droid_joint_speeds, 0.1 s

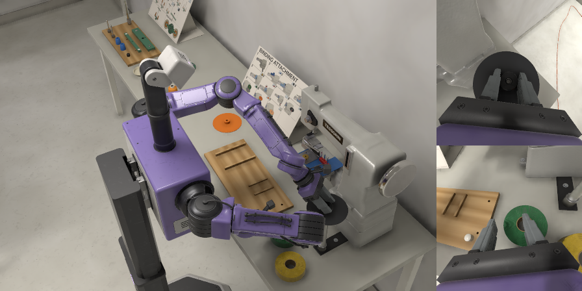R joints 86 33 36 129 -34 82 99, 387 -95 86, 72 26 -64, 34 -94 0, 52. L joints 100 -8 70 79 57 48 43, 510 -234 260, 44 -48 -76, -74 -68 0, 36. Torso joints 827. Base. Camera -204 -1096 1627, 26 67 -70, 91 -42 -6

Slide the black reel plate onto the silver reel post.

[0.00, 0.00, 0.00, 0.01, -0.01, 0.01, 0.00, 0.44, 0.00, -0.01, -0.01, 0.02, -0.03, 0.00, 0.04, 0.73, 0.000, 0.000, 0.000, 0.00]
